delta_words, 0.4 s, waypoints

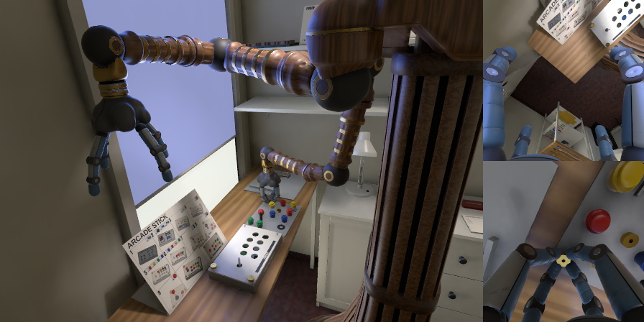R 101 846 1397, 0 100 0, -70 0 -72, 18, tips 0 -19 179, 20 0 178, 1 18 178, -18 0 179. L -290 272 636, 0 100 0, 47 0 88, 195, tips 0 110 179, 110 0 179, 0 -110 179, -110 0 179. Base. Camera 1722, -3 39 92, 100 7 0

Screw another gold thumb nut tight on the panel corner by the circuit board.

R up 7 near 1 tipaway 0 close 15t500508496i489500494m500489494r512500494 L right 0 tipaway 0 B500500500
